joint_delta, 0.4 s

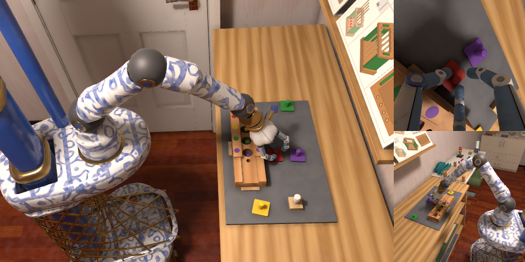R joints 37 40 23 101 -57 18 112, 621 -208 50, 45 -20 -87, 5 -97 25, 30, tips 0 -23 147, 20 11 146, -20 12 147. Torso joints 534. Base. Camera 203 -817 1093, 14 59 -79, 95 -31 -6

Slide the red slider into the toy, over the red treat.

R489506487496492493510501t500500500i500500500m500500500
